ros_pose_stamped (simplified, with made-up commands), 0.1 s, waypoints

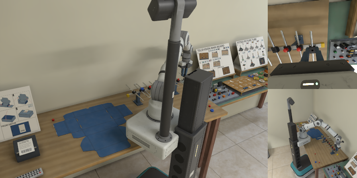R 273 -632 151, 1 0 -100, -33 -94 0, 21. Base. Camera -576 969 1003, 57 -65 -49, -74 -67 2
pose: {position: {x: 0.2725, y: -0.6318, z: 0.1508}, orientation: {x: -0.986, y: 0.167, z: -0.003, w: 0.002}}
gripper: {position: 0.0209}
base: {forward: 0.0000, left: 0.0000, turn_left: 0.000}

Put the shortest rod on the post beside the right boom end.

pose: {position: {x: 0.2712, y: -0.6303, z: 0.1468}, orientation: {x: -0.986, y: 0.165, z: -0.004, w: 0.002}}
gripper: {position: 0.0099}
base: {forward: 0.0001, left: 0.0000, turn_left: 0.000}
